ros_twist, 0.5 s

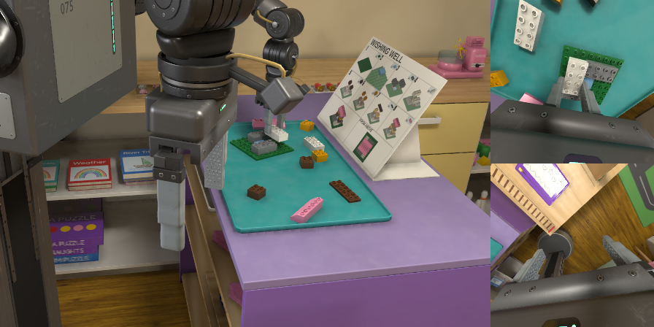R 451 -368 1150, 0 0 -100, 0 -100 0, 110. L 342 583 840, -1 0 -100, -63 -77 0, 31. Base. Camera 610 -820 1437, -21 87 -45, 96 26 5

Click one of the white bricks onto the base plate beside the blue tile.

right_twist: {linear: {x: 0.000, y: 0.000, z: 0.000}, angular: {x: 0.00, y: 0.00, z: 0.00}}
right_gripper: {position: 0.110}
left_twist: {linear: {x: -0.004, y: -0.001, z: -0.023}, angular: {x: 0.00, y: 0.00, z: 0.00}}
left_gripper: {position: 0.023}
cmd_vel: {linear: {x: 0.000, y: 0.000}, angular: {z: 0.000}}
